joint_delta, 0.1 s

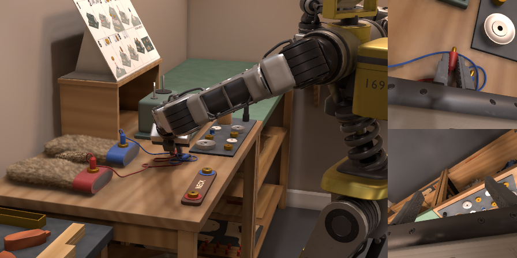R joints -18 91 32 128 -81 101 -140, 301 -355 1042, 0 0 -100, 0 100 0, 110. L joints 60 19 -83 65 -92 37 -33, 559 -19 817, 27 -63 -73, -92 -39 0, 14. Torso joints 434. Base. Camera -531 1481 1453, 54 -79 -29, -82 -57 2

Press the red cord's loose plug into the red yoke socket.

R500499500500499500500500 L515507485517492506523486
